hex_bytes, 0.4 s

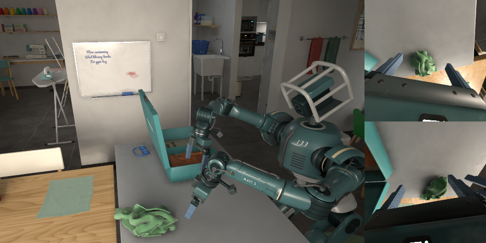R 55 564 980, -19 98 -11, 48 0 -88, 110. L 46 622 770, -34 93 17, -43 0 -90, 109. Base. Camera 1550, 0 36 93, 100 0 0

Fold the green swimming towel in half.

8008008008008008000007997EF83A9BB696657534800800800
